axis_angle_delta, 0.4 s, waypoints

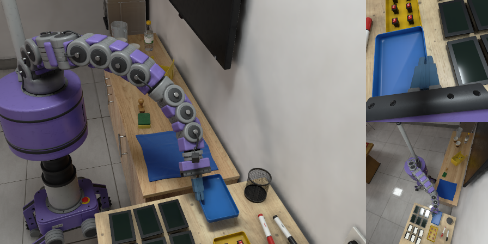R 432 -657 74, -9 -70 -71, -99 12 1, 2. Base. Camera 50 -1300 966, 34 71 -62, 92 -39 5

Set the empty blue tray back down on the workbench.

position: -0.1 -0.3 -0.4; rotation: -0.91 -0.38 0.18 0.1; gripper: 0.0
base: 0.0 0.0 0.0
